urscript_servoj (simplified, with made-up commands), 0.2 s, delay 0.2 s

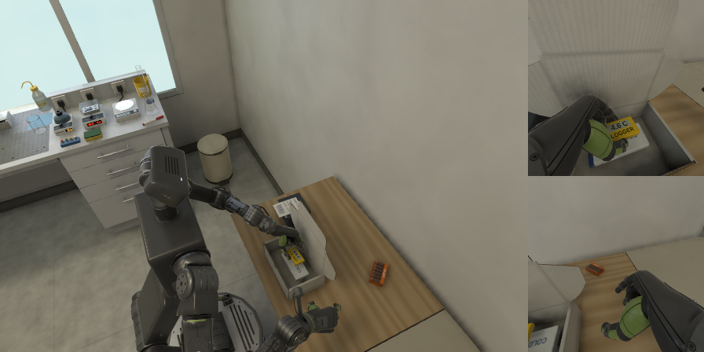R joints -40 60 36 131 58 -46 68, 398 -348 997, 34 58 -74, 87 -50 1, 41, tips 15 9 124, 15 85 126, 6 43 74, -10 40 66, -21 39 60. L joints 36 13 -60 118 14 -77 87, 409 -113 957, 0 -62 -78, -100 -1 1, 21, tips 16 -22 124, 14 -71 125, 6 -45 63, -10 -43 56, -22 -42 51. Torso joints 461. Base. Camera 78 -734 2106, 24 66 -71, 92 -40 -5
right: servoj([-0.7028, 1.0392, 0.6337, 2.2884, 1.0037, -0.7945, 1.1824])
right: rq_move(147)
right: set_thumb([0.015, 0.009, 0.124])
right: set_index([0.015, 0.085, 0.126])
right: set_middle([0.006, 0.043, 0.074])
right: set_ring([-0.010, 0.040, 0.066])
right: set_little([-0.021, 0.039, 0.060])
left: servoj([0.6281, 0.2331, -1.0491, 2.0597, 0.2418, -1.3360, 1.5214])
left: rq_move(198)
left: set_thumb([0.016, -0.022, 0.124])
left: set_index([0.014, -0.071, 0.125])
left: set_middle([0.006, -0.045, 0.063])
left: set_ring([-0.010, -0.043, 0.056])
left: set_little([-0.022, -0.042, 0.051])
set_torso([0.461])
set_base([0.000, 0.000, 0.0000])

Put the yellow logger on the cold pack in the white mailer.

right: servoj([-0.7024, 1.0398, 0.6346, 2.2887, 1.0051, -0.7950, 1.1825])
right: rq_move(148)
right: set_thumb([0.016, 0.008, 0.124])
right: set_middle([0.006, 0.044, 0.074])
left: servoj([0.5628, 0.2337, -1.0871, 1.9702, 0.1722, -1.2125, 1.5167])
left: rq_move(239)
left: set_thumb([0.017, -0.039, 0.120])
left: set_index([0.018, -0.054, 0.121])
left: set_ring([-0.010, -0.043, 0.055])
left: set_little([-0.021, -0.042, 0.051])
set_base([0.000, 0.000, -0.0001])
